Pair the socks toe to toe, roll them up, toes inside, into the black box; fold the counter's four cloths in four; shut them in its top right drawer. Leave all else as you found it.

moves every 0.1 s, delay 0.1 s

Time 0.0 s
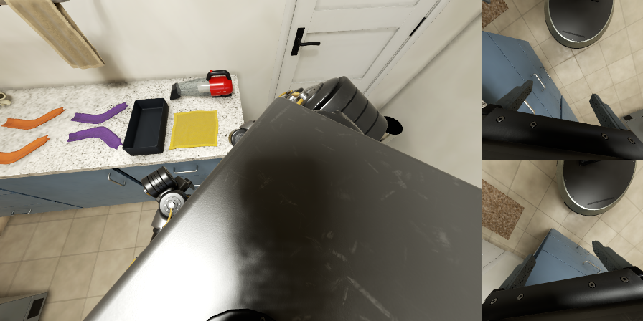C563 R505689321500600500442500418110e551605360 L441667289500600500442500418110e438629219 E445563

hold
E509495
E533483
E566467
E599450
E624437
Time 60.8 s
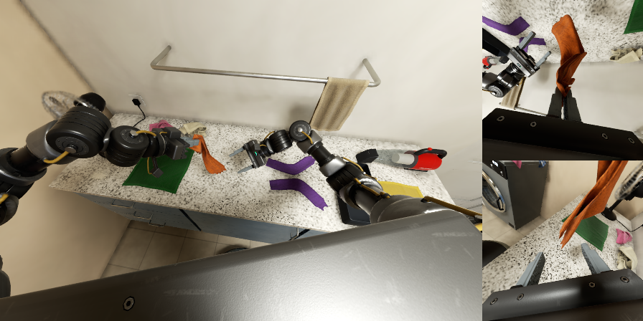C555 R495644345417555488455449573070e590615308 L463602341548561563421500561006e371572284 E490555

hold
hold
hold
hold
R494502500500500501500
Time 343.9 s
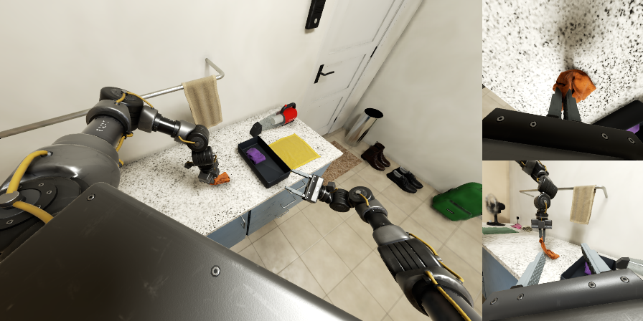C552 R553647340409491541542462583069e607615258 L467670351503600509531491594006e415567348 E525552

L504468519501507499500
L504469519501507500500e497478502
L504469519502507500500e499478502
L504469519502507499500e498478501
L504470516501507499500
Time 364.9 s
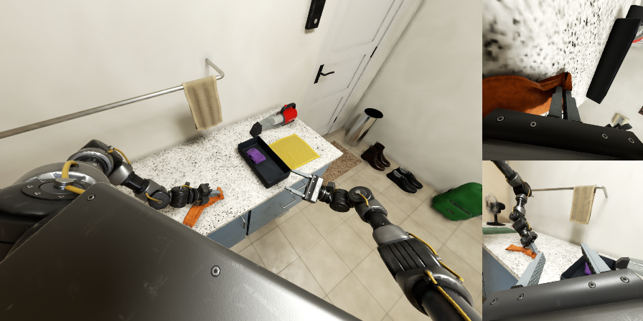C552 R553647340409491542542462583069e607615258 L473689343567562541553422532004e392595322 E525552

hold
hold
L498500499
L495500497
L494500496
L494500496
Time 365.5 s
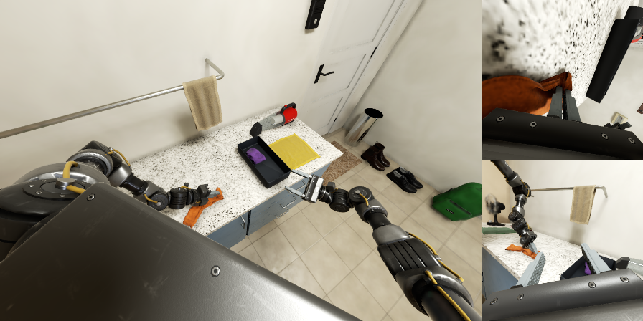C552 R553647340409491542542462583069e607615258 L472690342567562541553421532004e391595321 E525552

hold
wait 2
L500500500
hold
L499499500500500500514
L499498499
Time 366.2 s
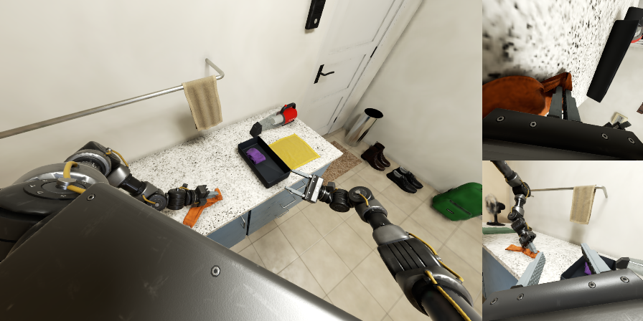C552 R553647340409491542542462583069e607615258 L471690341567562541553421532004e390595321 E525552

L499497499
L499497499
L499498499
hold
hold
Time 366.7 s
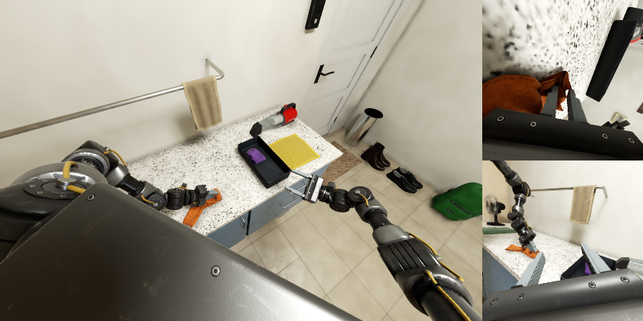C552 R553647340409491542542462583069e607615258 L470688341567562541553421532018e389594321 E525552

hold
L495497497499500501500
L490494494499500502500
L488492493498500503500
L490491493497500504500
L494490497495500508500e495481508
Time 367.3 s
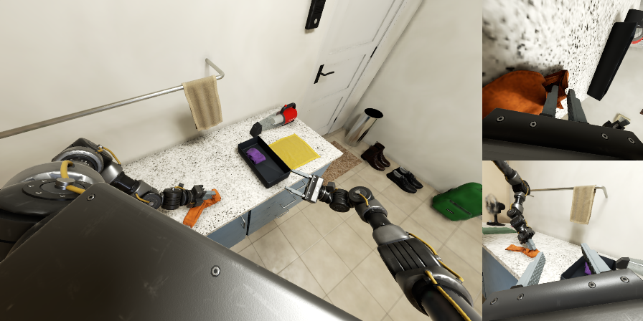C552 R553647340409491542542462583069e607615259 L466686339565565540555424534018e386591320 E525552

L500489500493500512500
L504487502491500514500
L504486501490501515500
L504488502490501517500
L505491503490500517500
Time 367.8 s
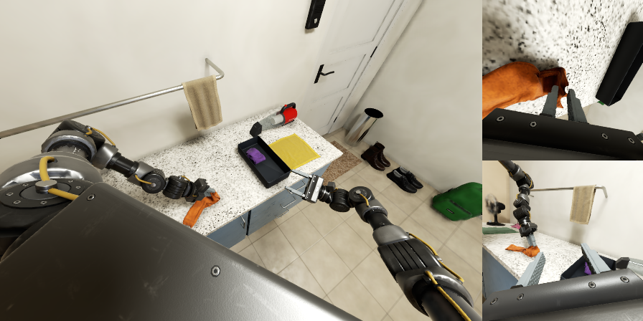C552 R553647340409491542542462583069e607615258 L466679338548583529571444543018e385579326 E525552

L507495505490500517500
L508499506490500517500
L509500507491500517500
L508499506491500516500e550489529
L507499505491500515500
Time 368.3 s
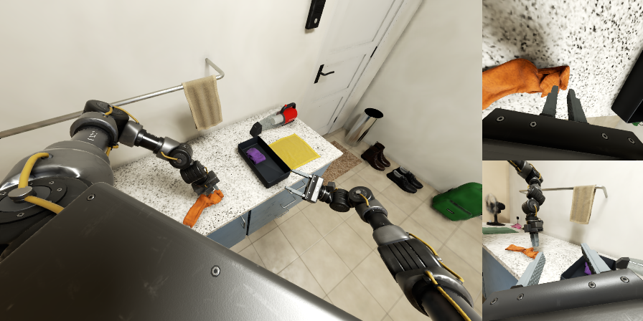C552 R553647340409491542542462583069e607615258 L470678341522597513583474550018e402573340 E525552

L506500504492500513500
L506500504493500512500
L506499503494500511500
L504499502496500507500
hold
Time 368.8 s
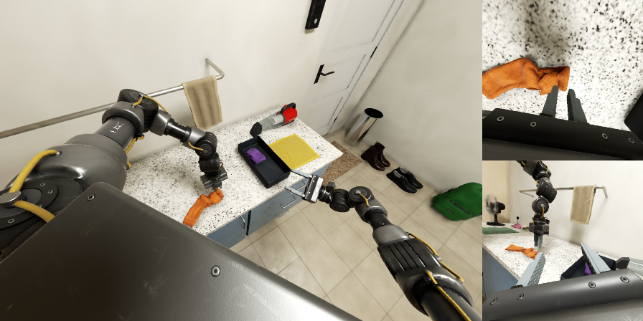C552 R553647340409491542542462583069e607615258 L473678343501600500586499551018e423570349 E525552

L500500500500499501500
hold
hold
L500504500499500502527
L501509500498500503500
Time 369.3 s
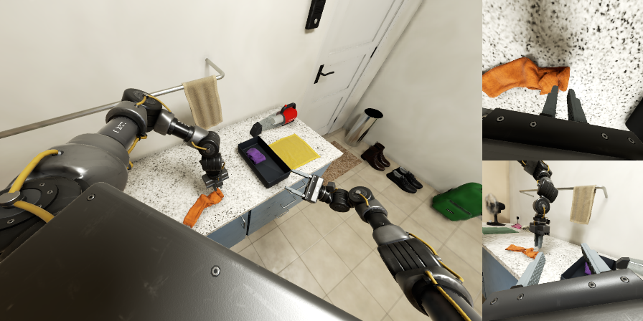C552 R554647340409491542542462583069e607615258 L473678343499600500585501552018e426570350 E525552

L501513500497500504500
L500515499497500505500
L500517500498501504500
L500517500499501503500
L499516500
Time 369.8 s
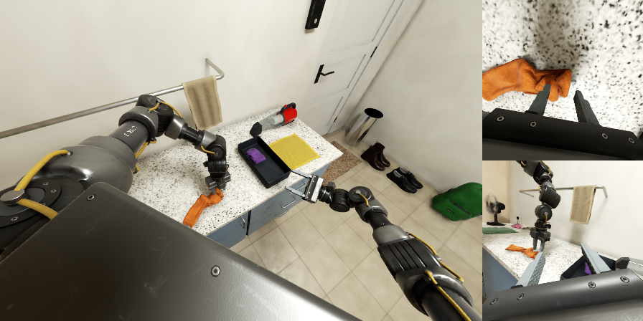C552 R553647340409491542542462583069e607615258 L473686343492600495585509551045e433574350 E525552

L500515500
L500514499
L500512500
L500507500
hold
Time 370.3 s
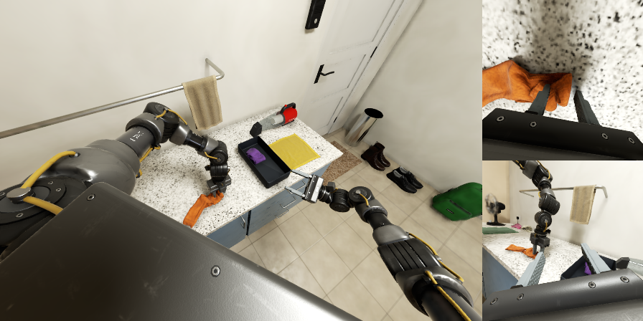C552 R553647340409491542542462583069e607615258 L473693343491599495585510551045e436580349 E525552

hold
L498500499500500500492
L496500497
L495500497
L495500497500499499492
L496500498e496496501
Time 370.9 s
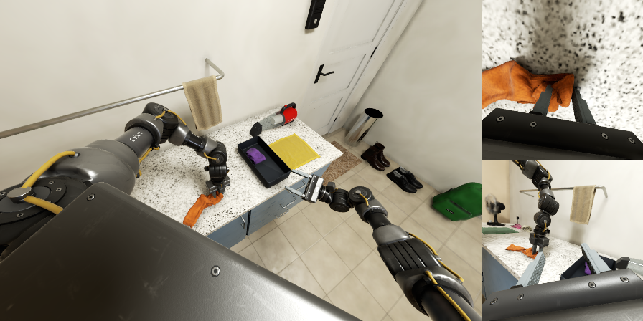C552 R553647340409491542542462583069e607615258 L472693342491599495585510551033e434580349 E525552

L497500498501500498492e496496501
L498500499e493500499
L498500499501500498492e491502498
L497500498501500498500e492500499
L497500498501500498493
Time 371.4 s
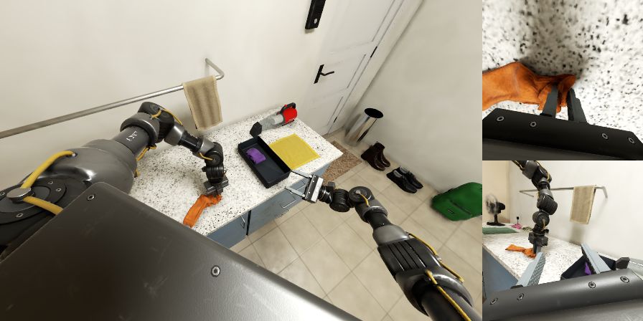C552 R553647340409491542542462583069e607615258 L471692341494600496585508552017e432579348 E525552

hold
L499501499500500500496
hold
L500500500500500500497
hold
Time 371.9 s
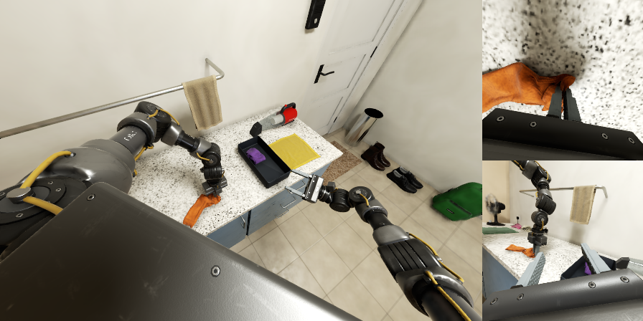C552 R553647340409491542542462583069e607615258 L470692341495600497585506552006e430579348 E525552

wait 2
L500501500
L500499500501500498500
L501495501503500496500
L501491501504500493500
L501488501505500492500
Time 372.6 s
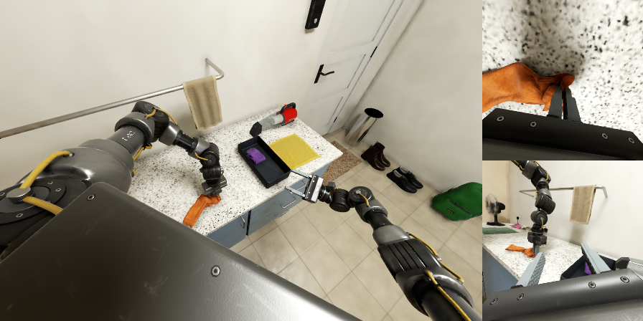C552 R553647340409491542542462583069e607615258 L470691341498600499585503552005e427578348 E525552

L500487500506500491500
L500487500506500489500
L499487499507500488500
L498488498508500486500
L495491496508500485500
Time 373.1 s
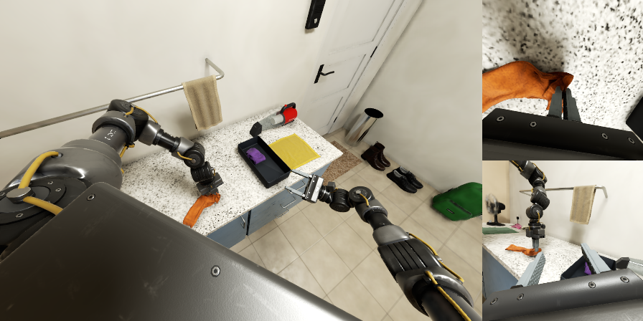C552 R553647340409491541542462583069e607615258 L470685341515598510584482551005e412575344 E525552

L492495495508500485500
L490497494509500484500
L489498493510500484500
L489499494510500485500
L490503495509500485500
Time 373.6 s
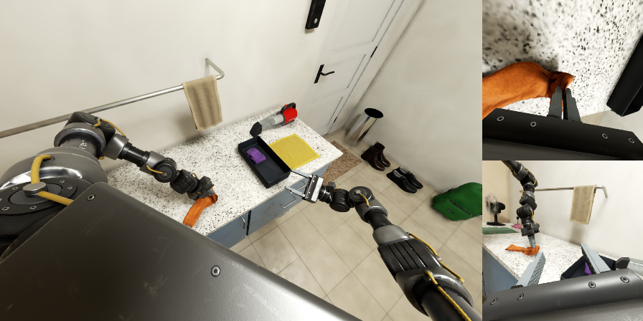C552 R553647340409491541542462583069e607615258 L466682338540588524575453546005e390577331 E525552

L491506495508500486500
L492507495508500487500e493515485
L493507496508501488500
L495507497507501489500
L496508496506500491500
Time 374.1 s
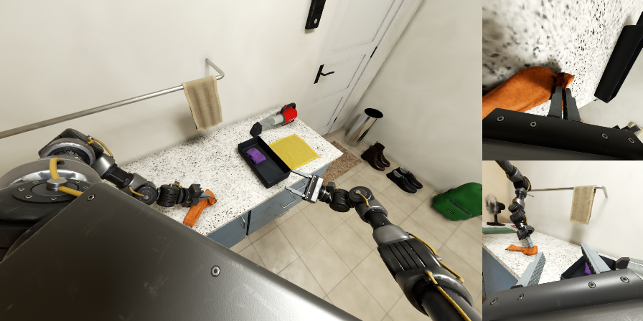C552 R553647340409491542542462583069e607615258 L462684336559572536562431537005e383584321 E525552

L497508497505500493500
L498507498503500495500
L499504499501500497500
hold
hold
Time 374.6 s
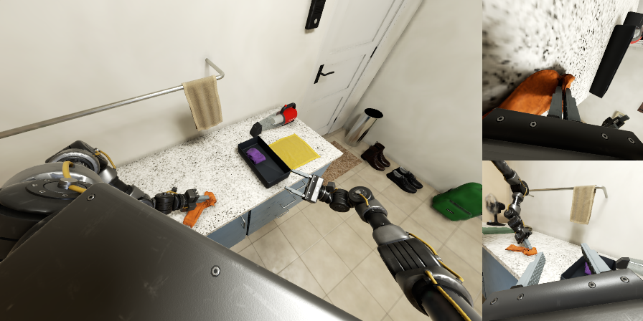C552 R553647340409491542542462583069e607615258 L460688335567562540553422532005e384591318 E525552

hold
L500499500500500500511
L499498500
L499498499
L499498499
hold
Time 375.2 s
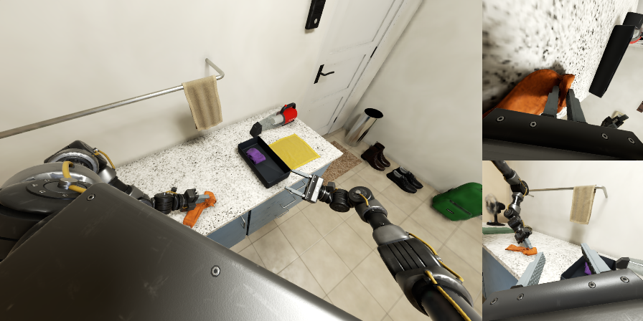C552 R553647340409491542542462583069e607615258 L460687335567562540553422532016e383590317 E525552

L500499500
hold
hold
L496496497500500501500
L491493495499500502500
L490491494498500504500
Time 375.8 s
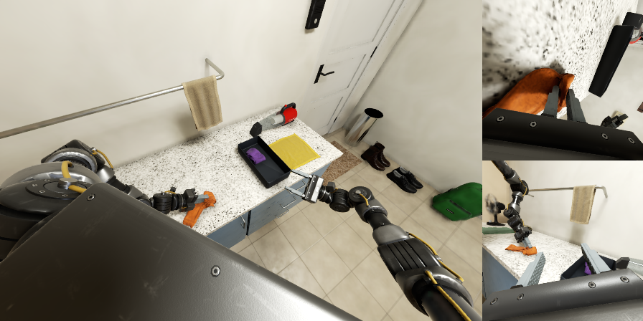C552 R553647340409491542542462583069e607615258 L458686334567563540554422532016e383590317 E525552

L493490495496500506500
L498490498494500509500e490481501
L500489500492500512500
L501488500491500515500
L503487501490500516500
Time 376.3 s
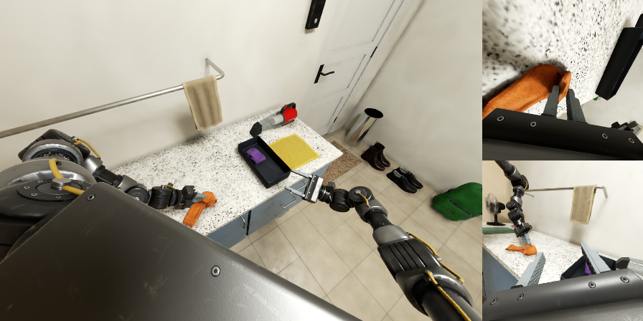C552 R553647340409491541542462583069e607615258 L456680332555576533565435540016e378580318 E525552

L504491501490499516500
L506494502489497516500
L509497502489495516500
L510499503489495515500
L509500503490495515500
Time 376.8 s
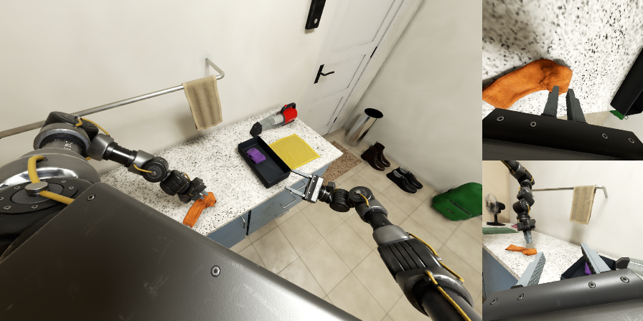C552 R553647340409491542542462583069e607615258 L459677333530593519577464553016e385573328 E525552

L509500503490494514500
L508499503491494513500
L507499502492495512500
L507499501492496512500
L507499501493496510500e538496517
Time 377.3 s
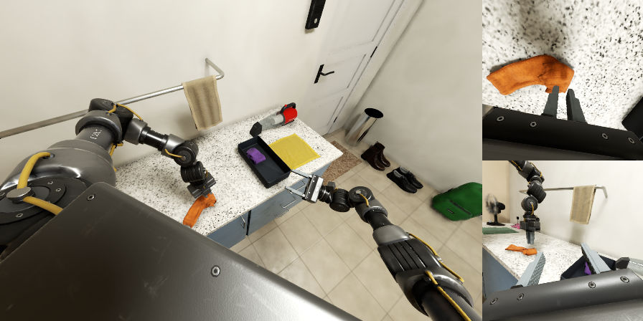C552 R553647340409491542542462583069e607615258 L463676334507600505577491563016e405572342 E525552

L505500501496497506500
L501500500498499503500
L500500499
hold
L499500498500500500526
